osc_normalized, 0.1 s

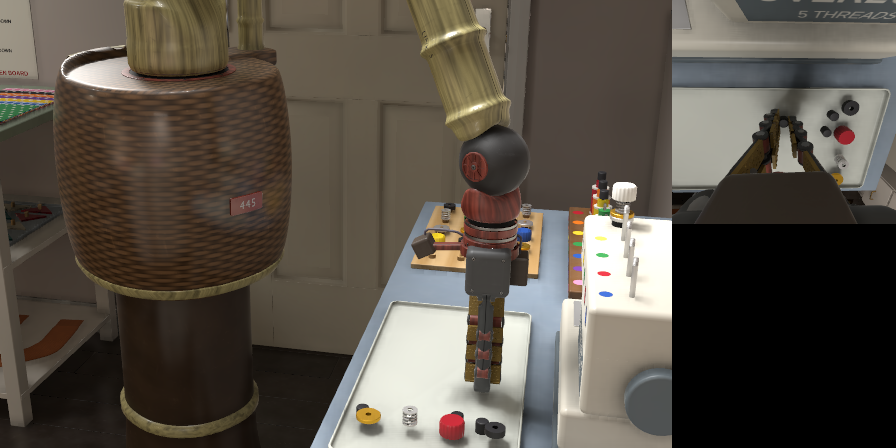R 659 26 37, 1 -1 -100, 60 -80 2, 13. Base. Camera 1300 -800 608, -70 63 -34, 67 74 -1

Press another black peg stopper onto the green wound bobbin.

[-0.080, 0.123, 0.029, 0.003, 0.003, -0.007, 1.00, 0.000, 0.000, 0.000]
